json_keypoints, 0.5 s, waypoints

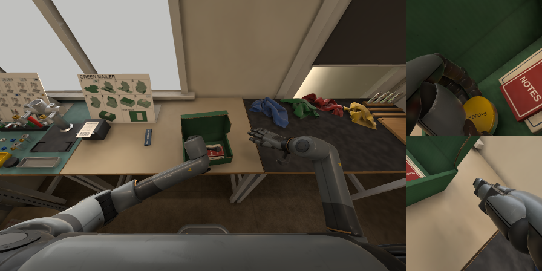R 472 -283 913, 10 3 -99, 90 42 10, 28, tips 58 103 74, 33 143 97, 6 152 102, -22 144 97. L 504 30 855, -1 1 -100, -99 -15 0, 47, tips 17 -9 124, 26 -72 124, 6 -74 125, -14 -66 121. Base. Head 0 52. Camera 126 0 1468, 61 0 -79, 0 -100 0
{"right": {"points": [460.6, -286.6, 1031.9, 450.5, -292.7, 910.0, 494.1, -272.6, 915.0], "thumb": [58.4, 102.8, 73.6], "index": [33.3, 142.7, 96.7], "middle": [5.6, 152.3, 101.6], "ring": [-21.8, 143.8, 97.4]}, "left": {"points": [504.8, 27.9, 975.1, 470.7, 24.7, 855.2, 537.4, 34.6, 855.0], "thumb": [17.1, -9.1, 123.7], "index": [25.8, -72.0, 124.4], "middle": [5.6, -74.1, 124.6], "ring": [-14.3, -65.9, 121.1]}, "base": [0.0, 0.0, 0.000], "head": [-0.001, 0.908]}

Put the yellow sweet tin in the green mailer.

{"right": {"points": [459.9, -286.8, 1032.0, 450.0, -292.7, 910.1, 493.5, -272.6, 915.2], "thumb": [58.5, 102.7, 73.7], "index": [33.0, 142.3, 97.0], "middle": [5.6, 152.1, 101.7], "ring": [-21.8, 143.3, 97.9]}, "left": {"points": [504.2, 31.0, 938.1, 478.3, 28.1, 818.0, 530.3, 35.8, 818.1], "thumb": [18.0, -24.1, 122.7], "index": [24.9, -63.5, 122.8], "middle": [5.6, -68.4, 122.8], "ring": [-14.6, -66.4, 121.2]}, "base": [0.1, 0.0, 0.000], "head": [-0.002, 0.908]}
